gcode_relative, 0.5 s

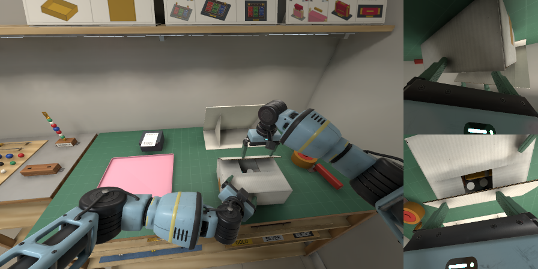R 564 -266 169, 4 0 -100, -3 100 0, 110. L 446 -181 101, 75 -49 -46, 65 69 32, 103. Base. Camera 133 -5 627, 78 -5 -62, -6 -100 0

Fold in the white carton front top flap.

T1 G91 G1 X-17.1 Y-0.4 Z-32.9
T2 G91 G1 X0.0 Y0.0 Z0.0 A0.0 B0.0 C0.0 S102.8
